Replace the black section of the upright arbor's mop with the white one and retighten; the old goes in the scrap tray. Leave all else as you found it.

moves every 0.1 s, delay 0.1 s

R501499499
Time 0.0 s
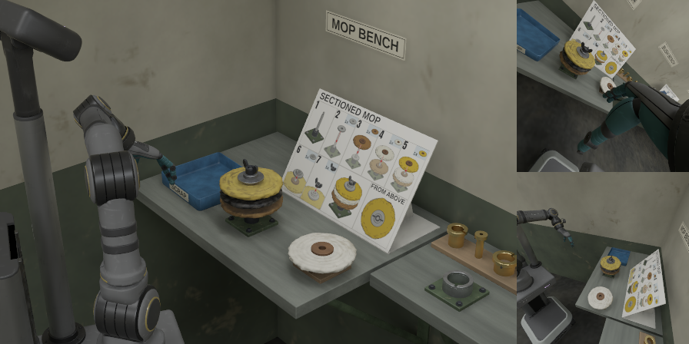C529 R435735661500600500596500530080t513490603i518589604m503590605e433685575

R503493497500499500500
R507484494500498500500
R517474487500496500500
R529467477500494500500
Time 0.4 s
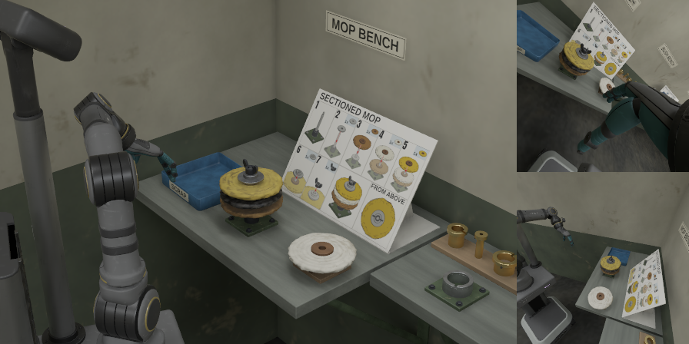C529 R436732660500600500595500531080t513490603i518589604m503590605e432685574

R540466468500492500500
R546468463500492500500
R549473460500492500500
R551476459500493500500
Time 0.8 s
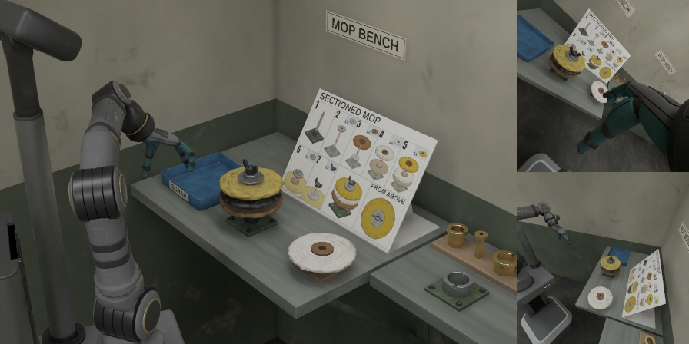C529 R449721650500600500592500539080t513490603i518589604m503590605e429684561

R552480458500493500500
R553482457500493500500
R554485457500493500500
R554487457499493500500e501507478
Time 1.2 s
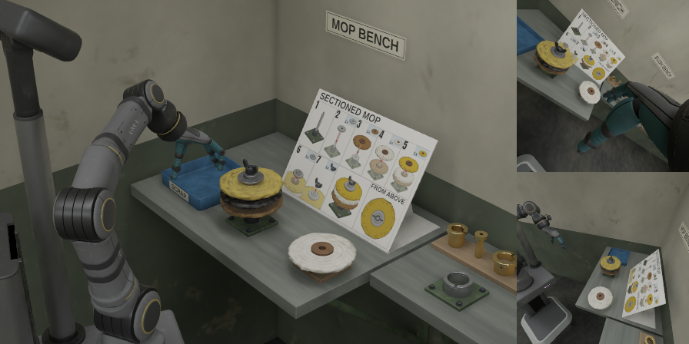C529 R466714636500600501588500547080t513490603i518589604m503590605e425687549

R554490457499493500500
R554492457499493500500
R555494456500493499500
R555497456500493499500
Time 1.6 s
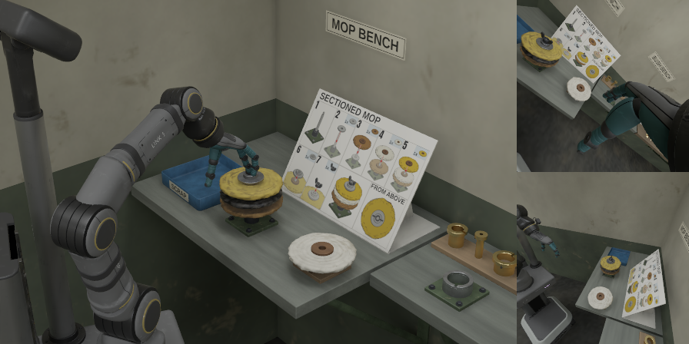C529 R484711622499600500584501554080t513490603i518589604m503590605e426689542

R555500456500493499500
R554503457500493500500e513501494
R554506457500493500500e516500496
R554510457499493500500e518499498
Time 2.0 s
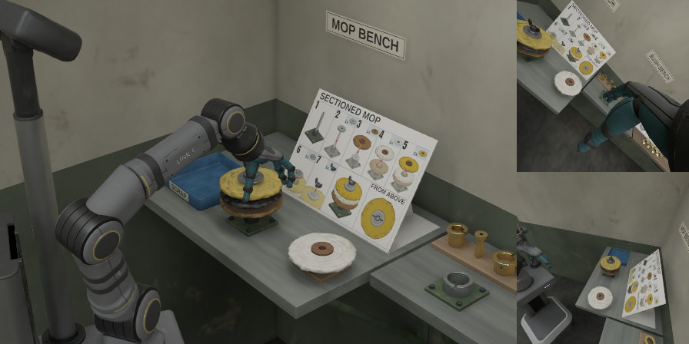C529 R503711607499600501579500561080t513490603i518589604m503590605e428690540

R552517458499493499500
R550524460499492499500
R545533464500492499500
R539542469500493499500
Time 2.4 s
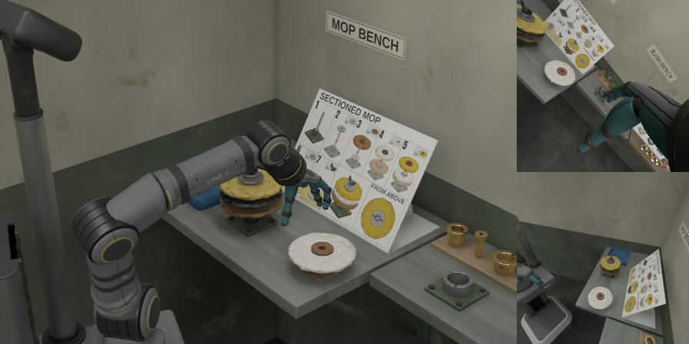C529 R520717594499600500573501568080t513490603i518589604m503590605e435689539

R528546477500495499500
R517543486500496500500e511505491
R508531493e507505492
hold
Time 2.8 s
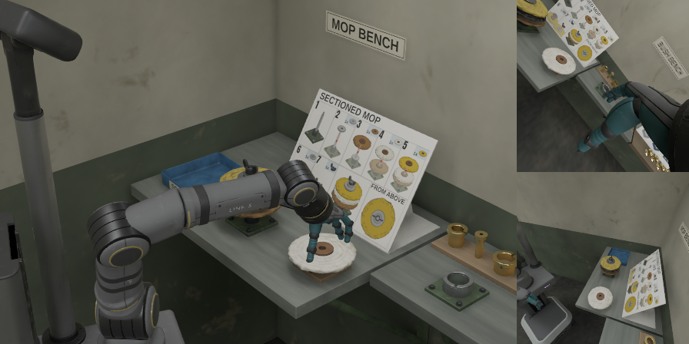C529 R529731586499600500569500573080t513490603i518589604m503590605e440690538

R502506499
hold
hold
hold
hold
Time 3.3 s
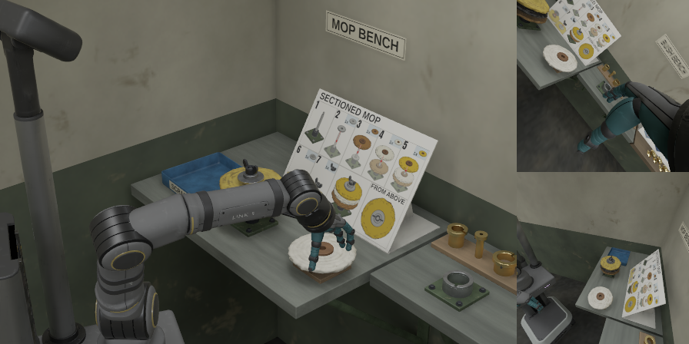C529 R529734586500600500568500573080t513490603i518589604m503590605e441691537

R500500500
R501500500
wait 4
B501506503
B504515508
B507524513
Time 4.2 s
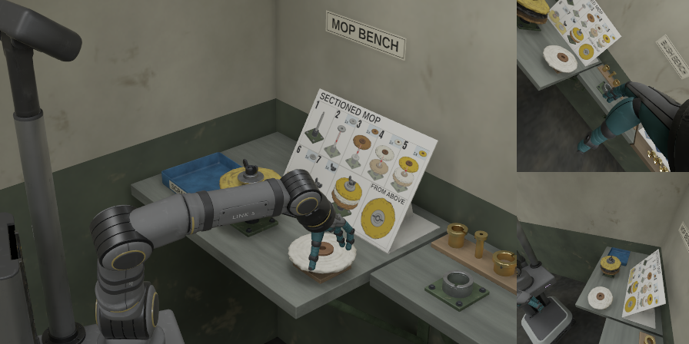C529 R529734587500600501568500573080t513490603i518589604m503590605e441691538

B509533517
B510542521
B512550526
B514557529
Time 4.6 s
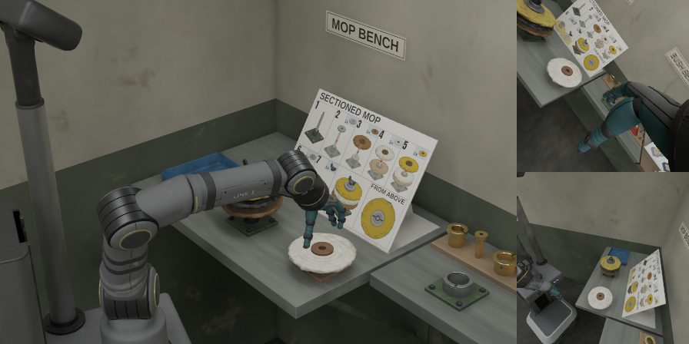C529 R527734609499600500564500577080t513490603i518589604m503590605e442691552

B515562532
B516566534
B516568535
B516569535
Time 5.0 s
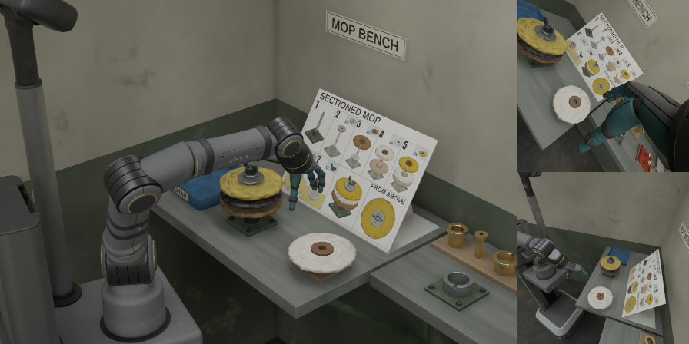C529 R520734647499600500556500583080t513490603i518589604m503590605e440691580

B516568535
B516566534
B515562532
B514557529
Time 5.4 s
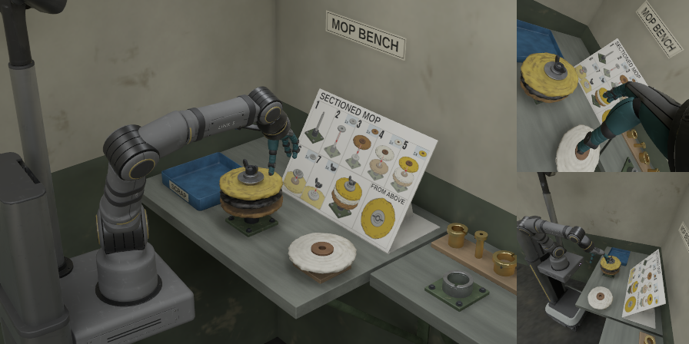C529 R508734686499600500547500588080t513490603i518589604m503590605e436691612

B512551526
B510543522
B509534518
B507525513
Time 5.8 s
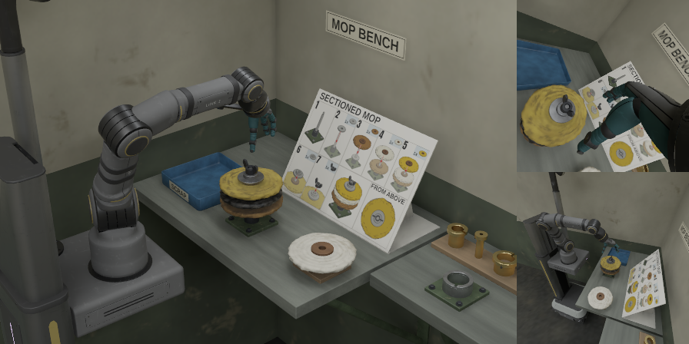C529 R497734713500600500541500591080t513490603i518589604m503590605e430691635

B504516508
hold
hold
hold
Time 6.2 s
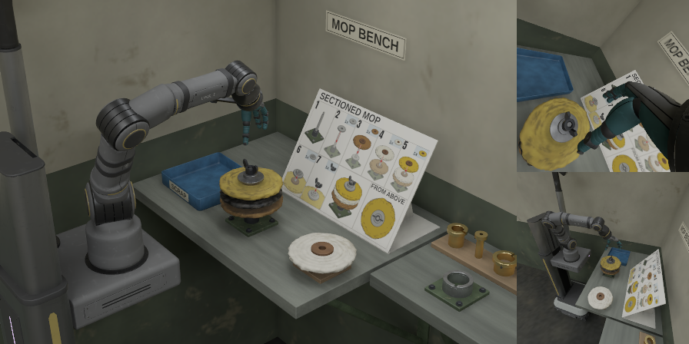C529 R493734720500600500539500592080t513490603i518589604m503590605e427691643

hold
hold
hold
R501499500
R500492500t500506501i500494501m500494500
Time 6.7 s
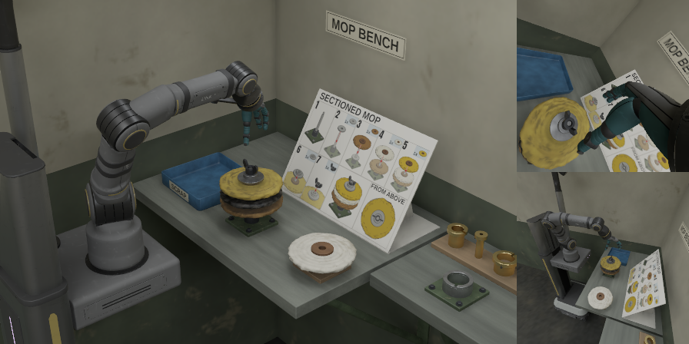C529 R494734719500600500539500592080t513490603i518589604m503590605e428691643

R500484500t500511501i500489501m500488500
R500473501t500508501i500488501m500488500
R500466501500499500500t500505500i500496500m500495500
R499466501t500505500i500497500m500496500
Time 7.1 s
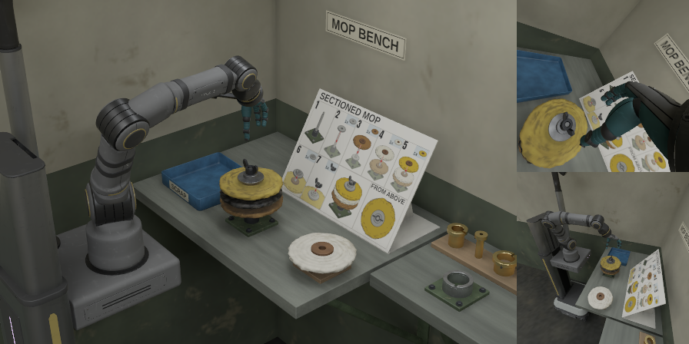C529 R493730719500600500539500592068t513498605i518579606m503580605e427691644

R499471500t500508501i500497500m500498500
R500482500t500502500i500499500
R500491500t500507500i500496500m500497500
Rt501515499i500490500m500494500
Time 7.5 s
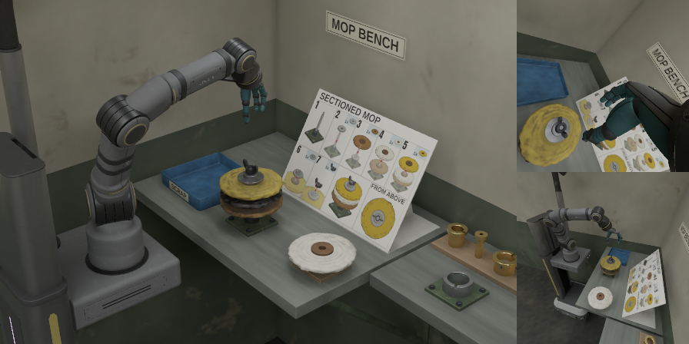C529 R493720720500600500538500592059t513504605i518575606m503576605e427690646

Rt500502500i500498500m500498500
Rt500494500i500503500m500502500
hold
Rm500502500
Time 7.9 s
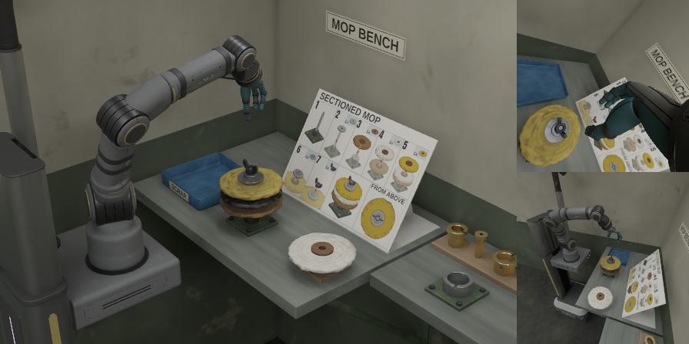C529 R493719720500600500538500592051t513509605i518572606m503573605e427690646

R501501500
R501507500e501508499
R501515500e501517499
R501524500e500525499
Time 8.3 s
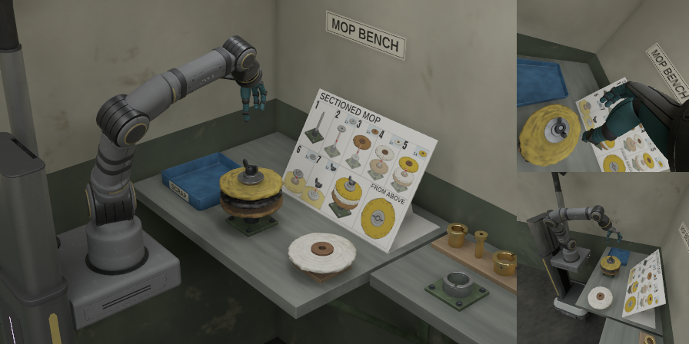C529 R493720720500600500538500592059t513503605i518575606m503575605e427690646

R501531500e499528498
R501532500e499528498
R500531500e499527498
R500528500e499526499
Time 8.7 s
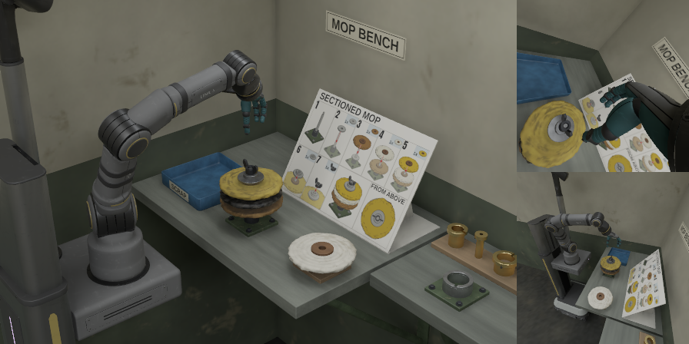C529 R493729720500600500538500592059t513503605i518575606m503575605e427699645

R501525500e500526500
R501526500e500526500
R501525500e500526500
R501525501e500526500
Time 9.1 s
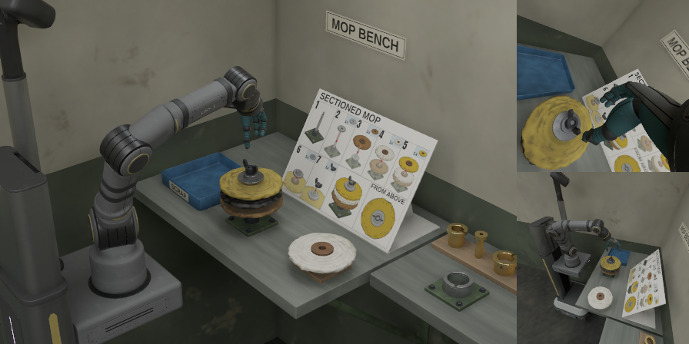C529 R493738719500600500538500592059t513503605i518575606m503575605e427708645

R501520501e500526501
R501513500e500520502
R500506500
hold
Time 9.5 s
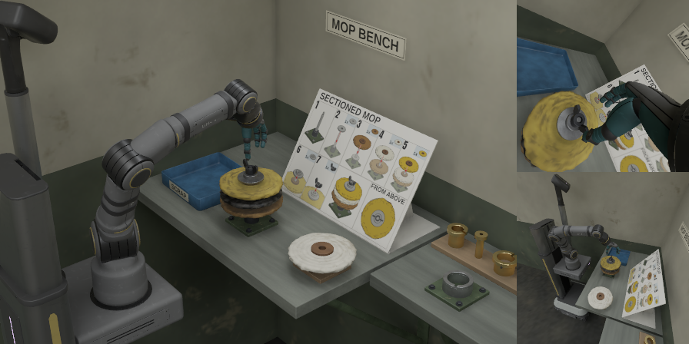C529 R493746720500600500538500592059t513503605i518575606m503575605e427716646

hold
R503503508
R506505516500500499500
R509508527
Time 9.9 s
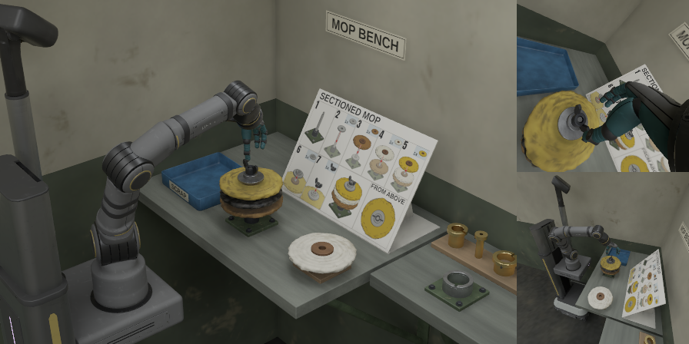C529 R493746720500600500538500592059t513503605i518575606m503575605e427717646

R511510533
R511514531
R509518524
R506522514
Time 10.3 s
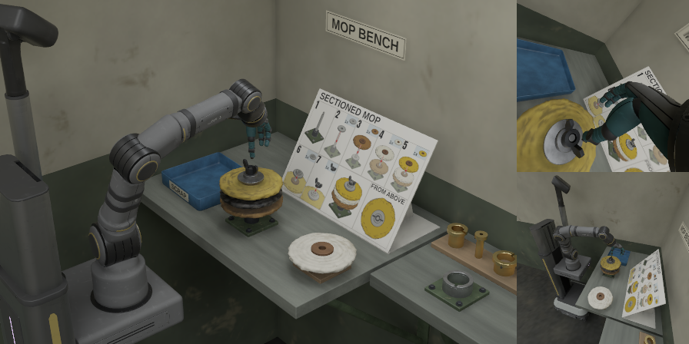C529 R496749730500600500538500592059t513503605i518575606m503575605e431716654

R502522507
R494516505
R486509504
R479503500
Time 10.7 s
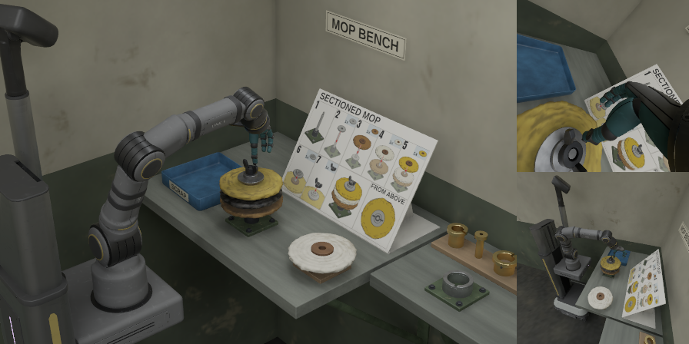C529 R497756734500600500538500592059t513503605i518575606m503575605e432716656

R476501493
R480500483
R486499476
R499499472
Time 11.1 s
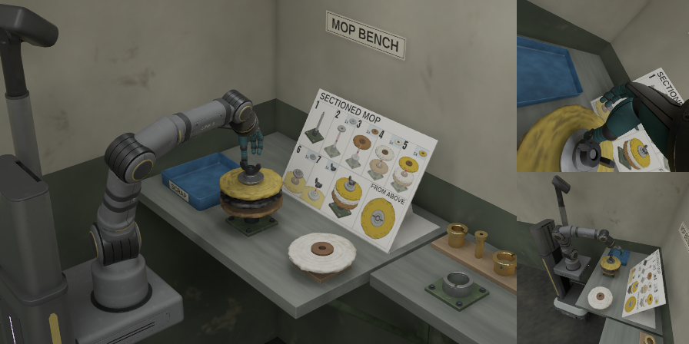C529 R490757732501600500538500592058t511504605i518575606m503575605e427715651

R510499473t501498499
R521500481t500497499
R527500490
R526500501
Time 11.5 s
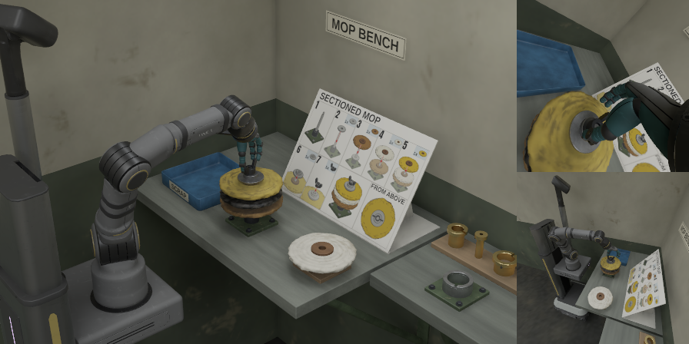C529 R491757724501600500538500592058t515504605i518575606m503575605e426717646

R520500507
R512500507t496499500
R506500504t496501500
Rt496502500
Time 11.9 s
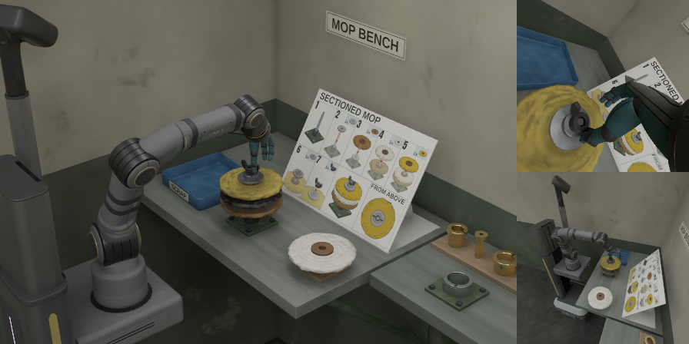C529 R498757724500600500538500592062t515500604i518575606m503575605e430717650

Rt496504500
hold
Rt497505500
hold
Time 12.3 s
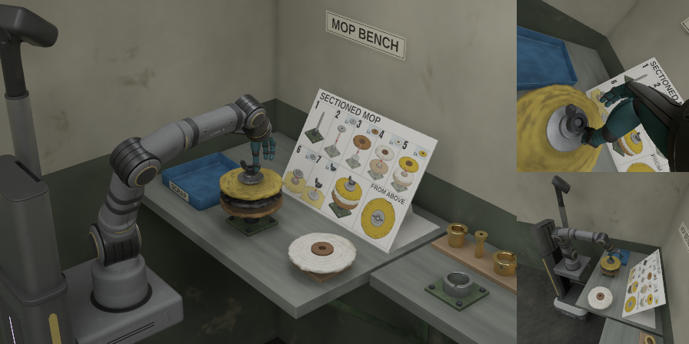C529 R499757725501600500538500592062t512500604i518575606m503575605e431717650

Rt498505501
R501500501
R503499506t499505501
R505500513t500505500
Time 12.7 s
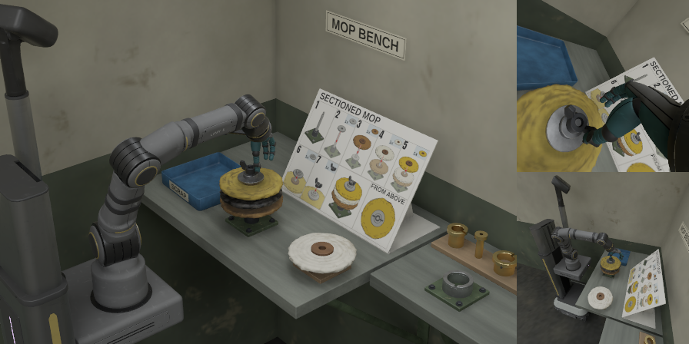C529 R499757725501600500538500592061t511502604i518575606m503575605e431717650

R503500521
R497500526
R487499524t501504500
R478499517t502504500
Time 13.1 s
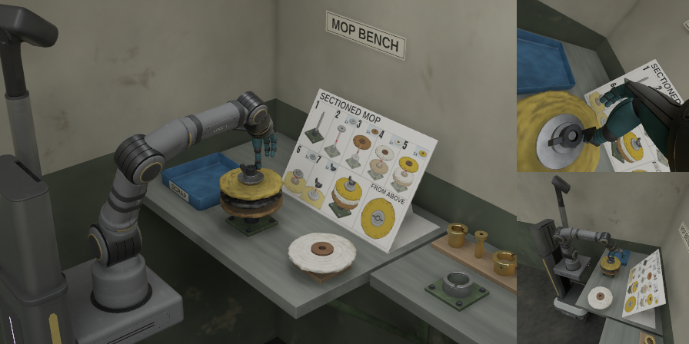C529 R499757730500600500538500592059t510503604i518575606m503575605e433716654

R473500505t504503501
R472500493
R479500481t505500501
R489500473t505498500
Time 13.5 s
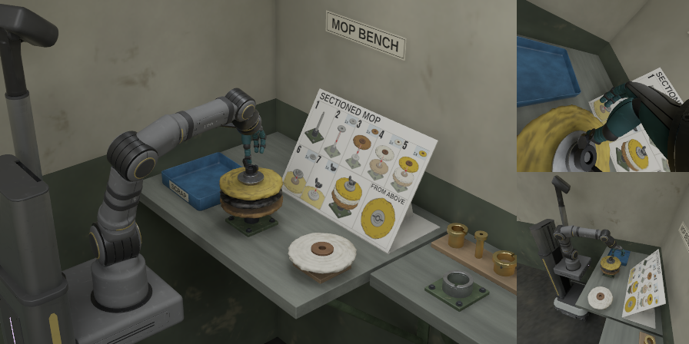C529 R491757733501600500538500592055t510507605i518575606m503575605e428715653

R502500471t504496500
R514500474t502495499e505506486
R524499484t500494499e512503499
R530499495t499494499e517501510
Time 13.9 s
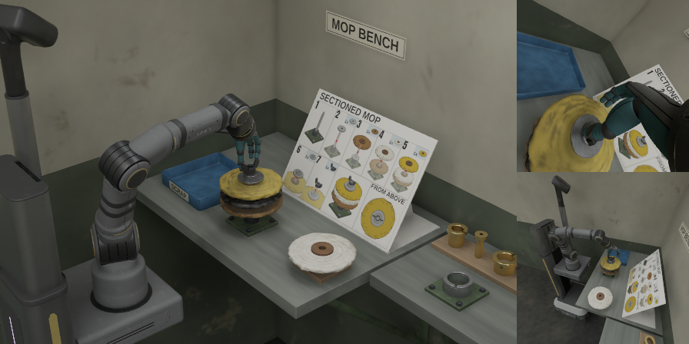C529 R490756725501600500538500592056t516507605i518575606m503575605e426717646

R528499509t497495499
R522499520t495497500
R511499527t494500500
R499500530t494503500
